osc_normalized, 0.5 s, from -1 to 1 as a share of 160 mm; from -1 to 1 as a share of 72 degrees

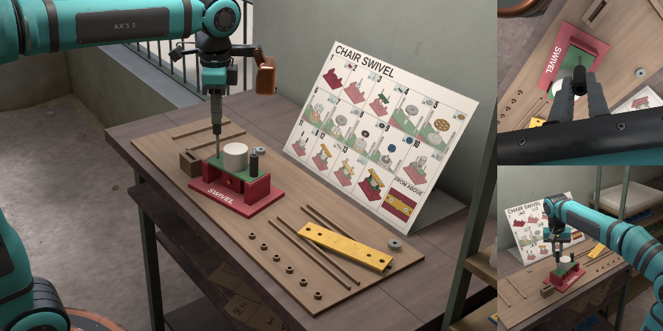R 512 -89 184, 0 0 -100, 70 72 0, 17. Camera -212 -989 757, 57 63 -52, 74 -67 0

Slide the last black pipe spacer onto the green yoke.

[-0.001, 0.000, -0.054, 0.001, 0.002, -0.217, 0.79]
